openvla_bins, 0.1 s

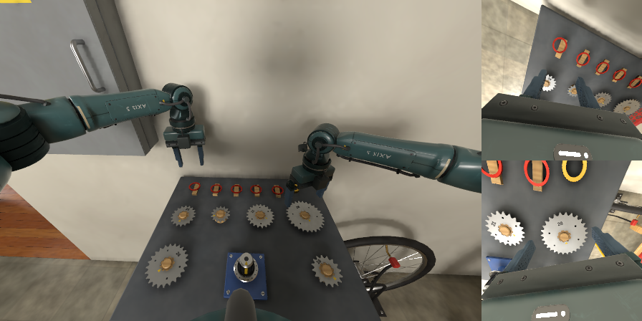R 200 117 526, 0 82 57, 94 -19 27, 110. L -164 5 555, 0 82 58, 99 -8 11, 57. Base. Head 0 35. Camera 481, 0 -81 -58

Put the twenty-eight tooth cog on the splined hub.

128 131 132 128 125 126 255 123 138 142 128 126 126 133 128 128 128 128 128
